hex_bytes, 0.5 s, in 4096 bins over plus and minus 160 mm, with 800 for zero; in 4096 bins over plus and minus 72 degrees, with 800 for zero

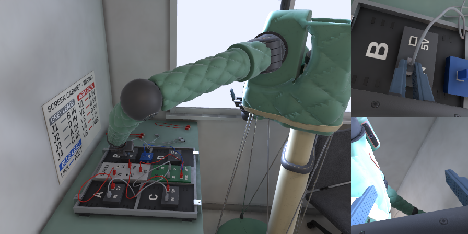R 398 485 1447, -40 -86 -32, -79 14 60, 110. L -256 728 1141, 4 77 63, 100 0 -5, 11. Base. Camera 1664, 0 41 91, 100 -1 0

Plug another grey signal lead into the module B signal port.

80D80E7F58008008000007AC7FE82080583D809FFF8027FF7FD
